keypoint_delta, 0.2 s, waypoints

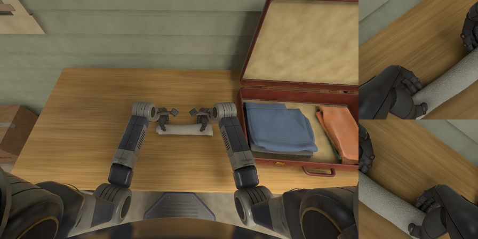R 105 723 381, -14 96 -23, -9 22 97, 35, tips 15 22 124, 21 72 126, 4 72 125, -12 73 122, -28 75 109. L -69 724 382, 14 96 -24, -11 -23 -97, 31, tips 14 -24 124, 21 -70 125, 3 -70 126, -12 -70 121, -28 -72 109. Base. Head 1 60. Camera 1560, 0 87 50, 100 0 0

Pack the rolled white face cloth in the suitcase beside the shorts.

R500496486500511530501498523t500500500r500500500l500500500 L499495486501511531500498524t500500500m500501500r500500500l500500500 B500500500 E500499
